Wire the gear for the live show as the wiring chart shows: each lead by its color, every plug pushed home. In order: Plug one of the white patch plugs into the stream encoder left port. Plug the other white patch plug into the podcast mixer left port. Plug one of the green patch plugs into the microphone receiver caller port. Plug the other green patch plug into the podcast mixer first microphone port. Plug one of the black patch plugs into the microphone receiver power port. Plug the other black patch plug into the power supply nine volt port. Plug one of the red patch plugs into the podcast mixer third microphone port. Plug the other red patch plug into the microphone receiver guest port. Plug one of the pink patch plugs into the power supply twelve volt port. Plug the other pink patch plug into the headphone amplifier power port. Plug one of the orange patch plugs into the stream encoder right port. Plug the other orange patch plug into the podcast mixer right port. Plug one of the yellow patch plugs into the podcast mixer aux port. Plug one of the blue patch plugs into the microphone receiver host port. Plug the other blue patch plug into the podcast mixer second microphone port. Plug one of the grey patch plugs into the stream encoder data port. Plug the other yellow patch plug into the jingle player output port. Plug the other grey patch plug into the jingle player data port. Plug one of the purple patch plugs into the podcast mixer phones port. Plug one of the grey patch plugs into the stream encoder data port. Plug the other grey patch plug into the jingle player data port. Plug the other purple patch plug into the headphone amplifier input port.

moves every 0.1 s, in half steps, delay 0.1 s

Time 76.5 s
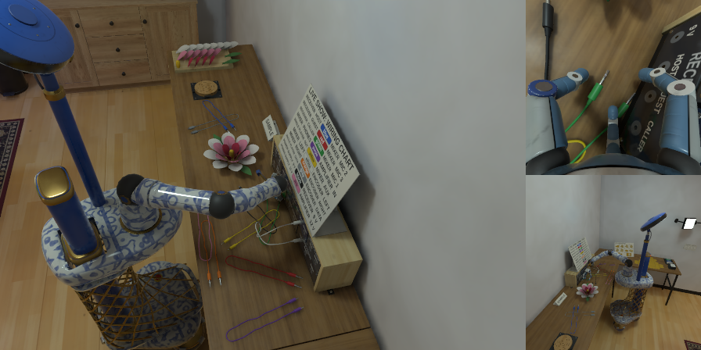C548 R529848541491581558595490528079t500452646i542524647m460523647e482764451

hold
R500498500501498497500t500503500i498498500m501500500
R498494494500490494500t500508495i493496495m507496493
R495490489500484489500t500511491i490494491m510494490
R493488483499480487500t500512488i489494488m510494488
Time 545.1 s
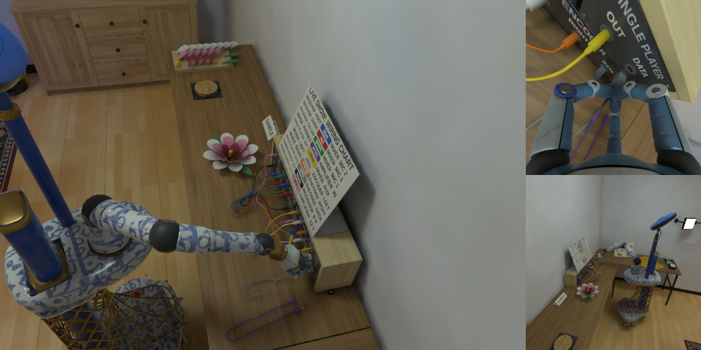C548 R557826430563576513550473418000t500490633i504502631m493507633e446742406

hold
hold
hold
hold
R501496502501502497500
R503494503503504492500
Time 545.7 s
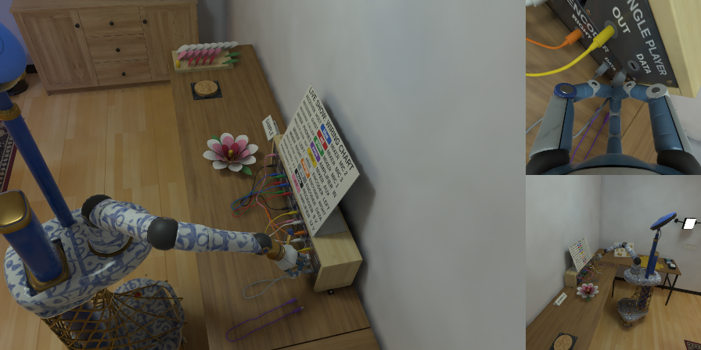C548 R556825430564576513550472418001t500490633i504502631m493507633e445741406

R504494505504504490500
R503494503504504490500
R503494503504504490500
R502494504504504490500
R503496503503502492500
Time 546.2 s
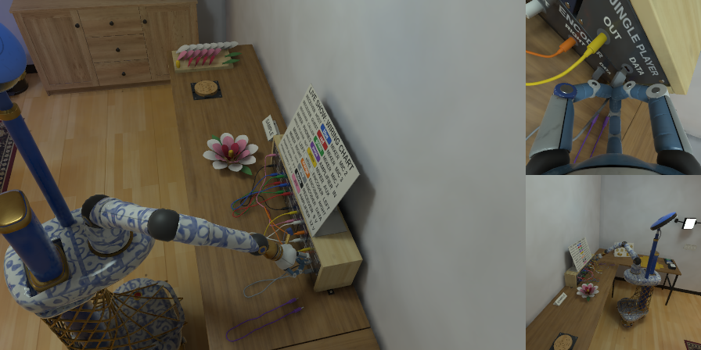C548 R558824431571569513544471415000t500490633i504502631m493507633e446735412

R504500500
R503504497
R503504497
R504502498
R504504498
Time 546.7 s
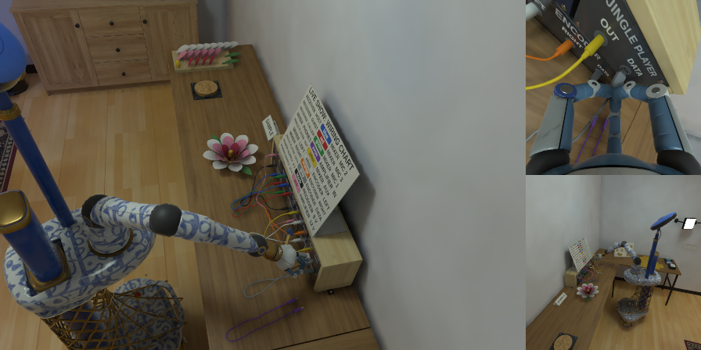C548 R559824431572568513543471414000t500490633i504502631m493507633e447735413

R504504498
R504504498
R504504498
R504504498
R504502498
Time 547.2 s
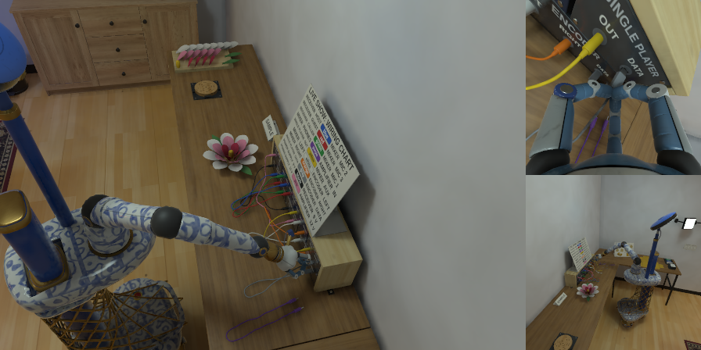C548 R560826430572568513543471415000t500490633i504502631m493507633e447737412

R503502497
R503504497
R504504498
R504504500
R504504500
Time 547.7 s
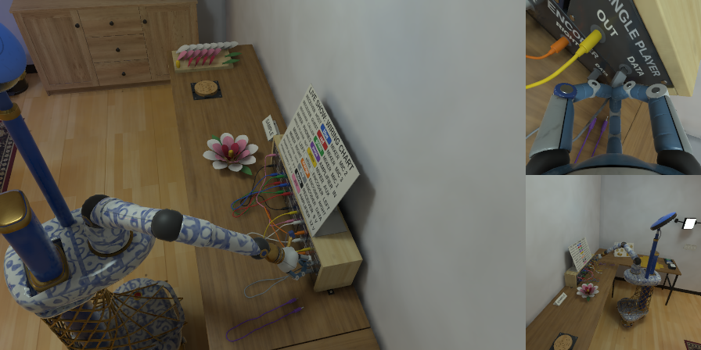C548 R560827430572568513543471415000t500490633i504502631m493507634e448739411

R500498500t500510493i491495493m510490491
Ri490495492m511489490
hold
hold
Rt500510492
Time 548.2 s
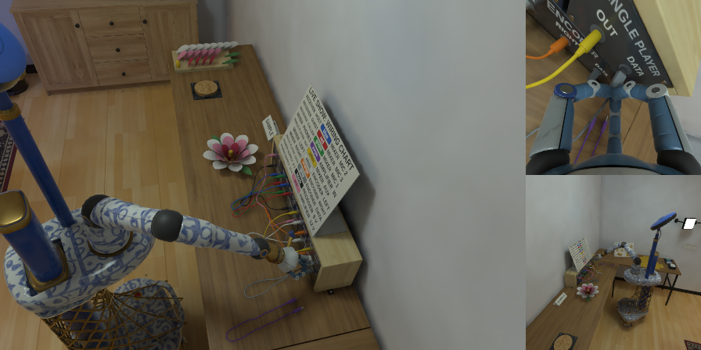C548 R560826430572568513543471415000t500490633i504502631m493507634e448739411

hold
R501500502t500509494i492496494m509490492
R503500501
R505500502503500501500
R508502503507500501500t500510492i491495492m510490490
R509500501512500504500t500511492i490494491m511489489
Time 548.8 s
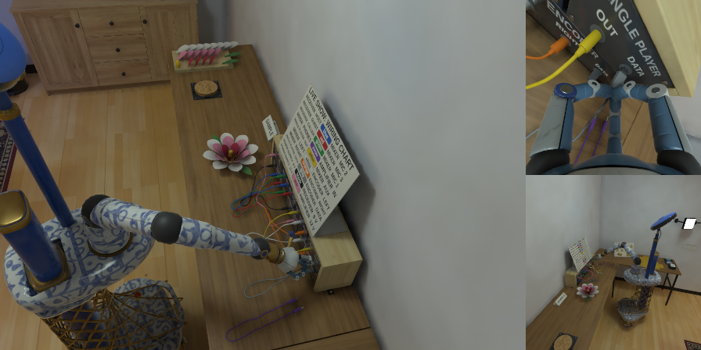C548 R561827430572568514543473414000t500490633i504502631m493507634e447741408

R512498502516500502500t500512491i488494490m513488487
R511496500513500501500
R510498504499500498500t500512492m512488488
R510500509482500494500
R510502513475500493500
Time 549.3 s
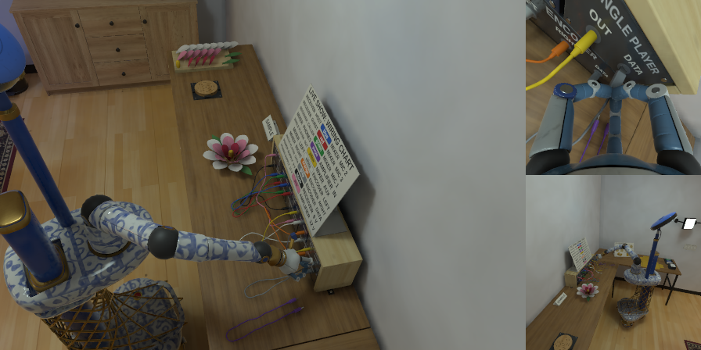C548 R561827429571568515543475413000t500490633i504502631m493508633e447744406

R510500513476500495500m512487488
R510500513479500496500
R510498513486500497500
R512496512500500500500
R512498508512500504500m514488487
